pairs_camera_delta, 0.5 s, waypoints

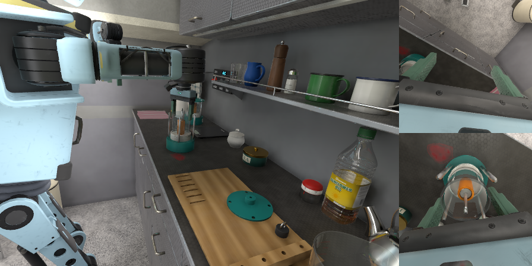R -82 -81 965, -8 94 33, -84 -24 49, 86. L -392 -237 953, -8 94 32, -66 -29 70, 110. Base. Camera 402, 8 -94 -32

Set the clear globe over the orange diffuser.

R: position x=-1 y=+12 z=+5 grip=-4 | L: position x=+0 y=+0 z=+0 | base forward=+0 left=+0 turn_left=+0.0
